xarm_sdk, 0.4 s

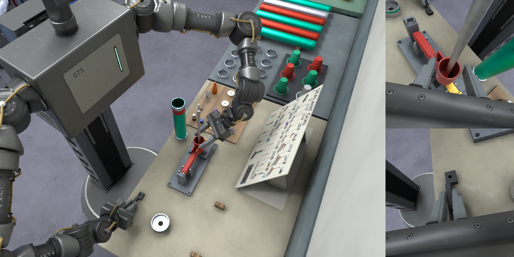R 299 -164 9, -12 75 -64, 99 16 -1, 11. L 379 168 106, -47 -64 -61, -80 60 0, 52. Base. Camera 763 -368 1109, -36 46 -82, 81 59 -2
right.set_servo_cartesian([299.3, -164.4, 8.6, -179.6, -49.8, 98.6])
right.set_gripper_position(88)
left.set_servo_cartesian([378.7, 168.1, 105.6, -179.7, -52.3, -126.8])
left.set_gripper_position(401)
base.move(0.0, 0.0, 0.0)

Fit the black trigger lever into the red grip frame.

right.set_servo_cartesian([300.2, -164.1, 20.5, -179.6, -49.8, 98.6])
right.set_gripper_position(2)
left.set_servo_cartesian([385.9, 176.7, 114.6, -179.6, -52.3, -126.9])
